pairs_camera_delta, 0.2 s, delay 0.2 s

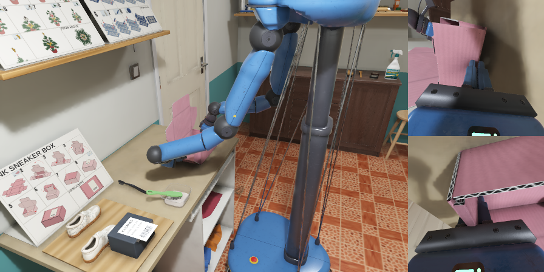R -7 24 1665, -29 77 57, -42 43 -80, 13. L -121 107 1398, 37 13 92, -20 98 -5, 7. Base. Camera 807, -3 -89 -46

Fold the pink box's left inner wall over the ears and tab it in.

R: position x=+0 y=+4 z=+2 rotation rx=+0.1 ry=-0.3 rz=+0.6 grip=-9 | L: position x=+0 y=+0 z=+1 rotation rx=+0.0 ry=+0.1 rz=+0.1 grip=+58 | base forward=+0 left=+0 turn_left=+0.0
